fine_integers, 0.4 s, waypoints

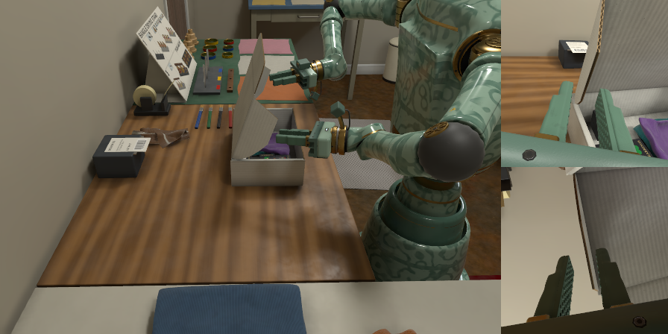R 506 -176 176, 95 29 -8, -30 95 -11, 24. L 505 173 170, 95 -29 -10, -30 -95 -11, 24. Base. Camera 581 996 648, 0 -82 -57, -100 0 0
50585,-17597,17551,-3338,16231,1376,2419,50474,17337,17019,21883,-4520,20193,2434,0,0,0

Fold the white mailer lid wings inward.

55026,-16072,19956,-3802,19198,946,2419,54894,15827,19366,25082,-5065,16797,2434,-4,-18,5
